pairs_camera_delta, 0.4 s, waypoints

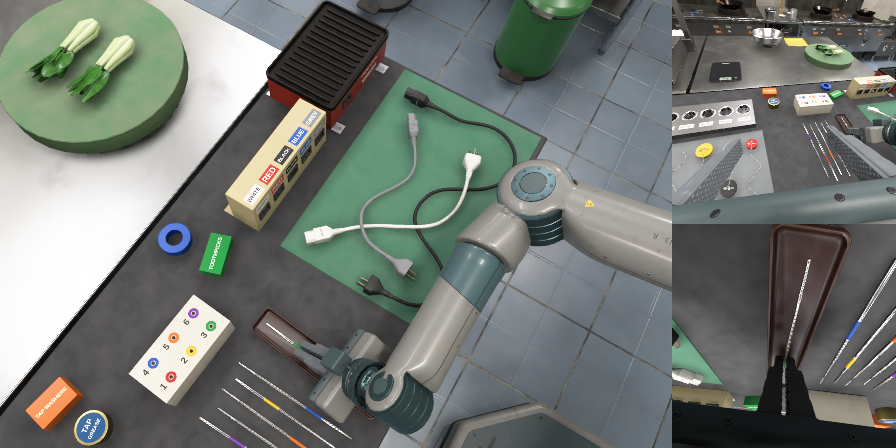R -52 218 943, -52 -4 85, -59 74 -33, 5. L -114 465 556, -53 -35 77, 65 -75 10, 128. Camera 974, 2 -38 -92

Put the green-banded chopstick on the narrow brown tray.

R: position x=+0 y=-2 z=-5 grip=+8 | L: position x=+0 y=+0 z=+0 rotation rx=+0.0 ry=-0.1 rz=+0.0
